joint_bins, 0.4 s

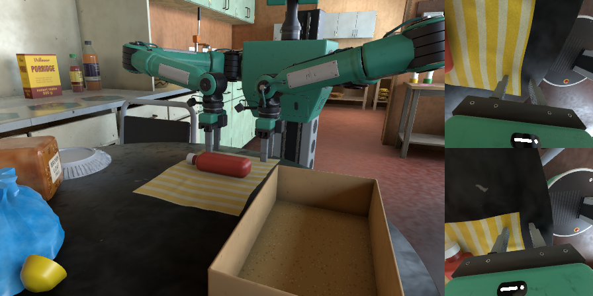R joints 97 36 -104 125 -92 78 -8, 438 -106 13, 1 0 -100, -99 -11 -1, 44. L joints 102 29 -109 126 90 -74 12, 414 75 13, 2 0 -100, -99 -11 -2, 45. Torso joints 449. Base. Camera 1193 391 303, -81 -50 -31, -52 85 0

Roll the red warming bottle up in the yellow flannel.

128 127 128 121 129 128 122 1 129 129 126 121 130 130 120 24 129 128 128 128
